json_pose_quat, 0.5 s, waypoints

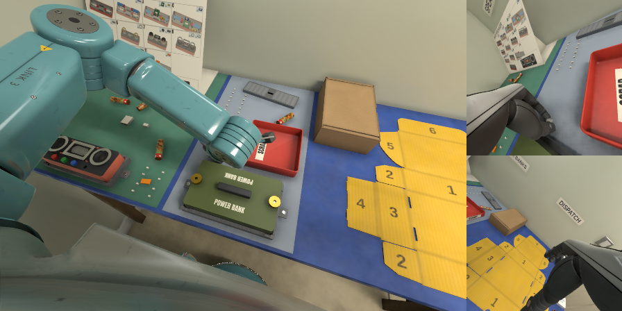R 314 -453 313, 0 0 -100, 100 0 0, 96, tips 15 -12 123, 21 106 124, 4 106 125. L 418 156 15, 1 0 -100, -57 -82 -1, 1, tips 15 -35 125, 16 -57 126, 7 -44 67. Base. Head 18 57. Camera 157 22 471, 52 17 -84, 31 -95 0
{"right": {"position": [0.314, -0.453, 0.313], "rotation": [0.001, -0.708, -0.707, 0.000], "gripper": 0.096, "thumb": [0.015, -0.012, 0.123], "index": [0.021, 0.106, 0.124], "middle": [0.004, 0.106, 0.125]}, "left": {"position": [0.418, 0.156, 0.015], "rotation": [0.002, -0.953, 0.301, -0.003], "gripper": 0.001, "thumb": [0.015, -0.035, 0.125], "index": [0.016, -0.057, 0.126], "middle": [0.007, -0.044, 0.067]}, "base": [0.000, 0.000, 0.000], "head": [0.315, 0.994]}

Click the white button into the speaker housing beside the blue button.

{"right": {"position": [0.315, -0.454, 0.313], "rotation": [0.000, -0.707, -0.707, 0.001]}, "left": {"position": [0.423, 0.159, 0.029], "rotation": [0.002, -0.955, 0.298, -0.003], "gripper": 0.000, "thumb": [0.016, -0.043, 0.123], "index": [0.017, -0.050, 0.124], "middle": [0.007, -0.045, 0.065]}}
